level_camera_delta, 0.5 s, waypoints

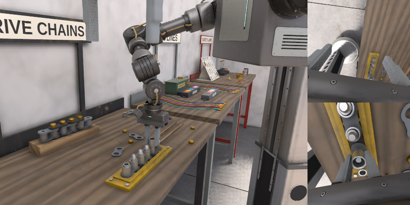R 5 373 846, 0 100 0, -89 0 46, 26. L -52 -8 377, 0 100 0, -83 0 56, 110. Base. Camera 440, 1 25 97, 100 -3 0

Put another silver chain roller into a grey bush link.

R500514500500500500474 L500500500 B500500500
